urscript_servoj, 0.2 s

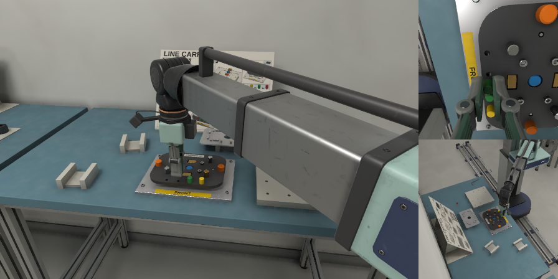R joints 49 92 139 139 0 -92 -47, 536 -555 915, 0 0 -100, -3 -100 0, 10. Torso joints 630. Base. Camera 385 -22 1279, 12 -88 -46, -99 -14 0
servoj([0.8513, 1.6016, 0.139, 0.139, 0.0014, -1.6020, -0.8221])
rq_move(227)
set_torso([0.630])
set_base([0.000, 0.000, 0.0000])

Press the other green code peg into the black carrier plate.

servoj([0.8504, 1.6003, 0.139, 0.139, 0.0031, -1.5990, -0.8216])
rq_move(255)
set_base([0.000, 0.000, 0.0001])
